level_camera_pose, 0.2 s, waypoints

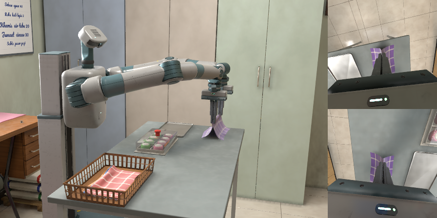R 271 474 1921, 1 100 2, -95 0 32, 2. L 337 474 2116, 0 100 -2, 95 0 -33, 2. Base. Camera 569, 0 21 98, 100 -2 0
R568619730501600502405500532002 L584619779500600498595500467002 B500500500

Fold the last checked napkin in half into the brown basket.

R568612730501600502405500532004 L584612779499600498595500468003
